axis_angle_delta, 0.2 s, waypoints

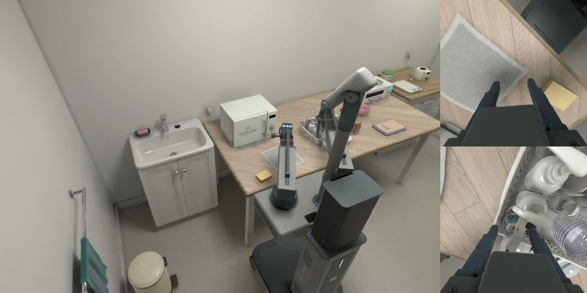R 585 -502 885, -1 1 -100, 34 -94 -1, 56. L 459 -97 885, -1 0 -100, -73 68 1, 50. Camera -681 772 2139, 72 -26 -64, -37 -93 -4

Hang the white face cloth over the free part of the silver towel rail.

right position: -2.6 -1.0 0.0; rotation: -0.98 0.13 0.17 0.3
left position: 0.1 0.2 0.0
